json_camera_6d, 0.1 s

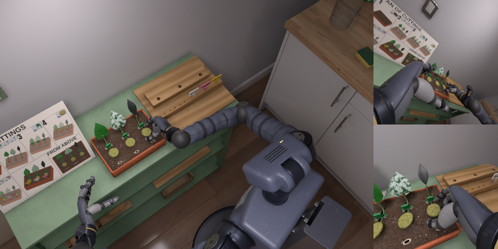R -169 28 1580, -68 35 64, -2 -89 46, 37, tips 15 11 124, 15 83 126, 6 44 74, -10 40 65, -21 40 59. L -287 224 1267, 61 -59 54, 79 52 -33, 96, tips 15 12 123, 21 -106 124, 4 -106 125, -13 -107 122, -28 -104 102. Base. Camera 1480, 2 -47 -88
{"right": {"position": [-0.169, 0.028, 1.580], "rotation": [-0.729, -0.302, -0.614, -0.022, -0.886, 0.463], "gripper": 0.037, "thumb": [0.015, 0.011, 0.124], "index": [0.015, 0.083, 0.126], "middle": [0.006, 0.044, 0.074], "ring": [-0.010, 0.040, 0.065], "little": [-0.021, 0.040, 0.059]}, "left": {"position": [-0.287, 0.224, 1.267], "rotation": [0.088, -0.624, -0.776, 0.791, 0.517, -0.326], "gripper": 0.096, "thumb": [0.015, 0.012, 0.123], "index": [0.021, -0.106, 0.124], "middle": [0.004, -0.106, 0.125], "ring": [-0.013, -0.107, 0.122], "little": [-0.028, -0.104, 0.102]}, "base": [0.000, 0.000, 0.000]}

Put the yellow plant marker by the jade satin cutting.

{"right": {"position": [-0.158, 0.016, 1.566], "rotation": [-0.723, -0.286, -0.629, -0.048, -0.887, 0.460], "gripper": 0.037, "thumb": [0.015, 0.012, 0.124], "index": [0.015, 0.083, 0.126], "middle": [0.006, 0.044, 0.074], "ring": [-0.010, 0.040, 0.065], "little": [-0.021, 0.040, 0.059]}, "left": {"position": [-0.286, 0.224, 1.267], "rotation": [0.089, -0.624, -0.776, 0.791, 0.518, -0.326], "gripper": 0.096, "thumb": [0.015, 0.012, 0.123], "index": [0.021, -0.106, 0.124], "middle": [0.004, -0.106, 0.125], "ring": [-0.013, -0.107, 0.122], "little": [-0.028, -0.104, 0.102]}, "base": [0.000, 0.000, 0.000]}
